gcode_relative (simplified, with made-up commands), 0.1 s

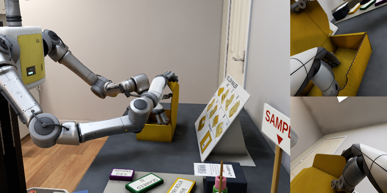R 756 -59 995, 54 79 -29, 8 29 95, 46, tips 14 21 134, 24 84 135, 7 83 135, -11 83 131. L 679 20 778, 1 0 -100, -78 63 0, 75, tips 11 -6 134, 24 -96 135, 6 -99 135, -12 -100 132. Base. Camera 796 -1255 1275, -12 96 -26, 99 12 -1

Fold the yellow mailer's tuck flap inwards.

T1 G91 G1 X-2.4 Y0.3 Z-2.7 A-0.5 B-4.2 C0.9 S49.0
T1 M100 (index) 0.9 0.1 1.0
T2 G91 G1 X0.0 Y0.0 Z0.0 A0.0 B0.0 C0.0 S77.6
